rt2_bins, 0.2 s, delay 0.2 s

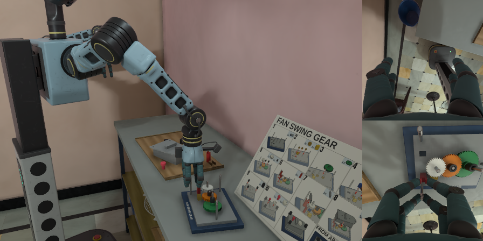R 266 -574 70, 0 0 -100, -45 -89 0, 9, tips 19 -11 131, 19 15 131, -19 4 131, -19 -8 131. L 342 334 298, 0 0 -100, 0 -100 0, 112, tips 19 66 131, 19 -66 131, -19 -66 131, -19 66 131. Base. Camera -240 -1246 555, 54 78 -31, 82 -57 -1

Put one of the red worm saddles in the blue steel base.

0 128 128 125 128 128 128 255 128 128 128 128 128 128 128 128 128 128 128 128 128 128 128 128 128 128 0 128 128 128 128 128 128 128 128 128 128 128 128 128 128 128
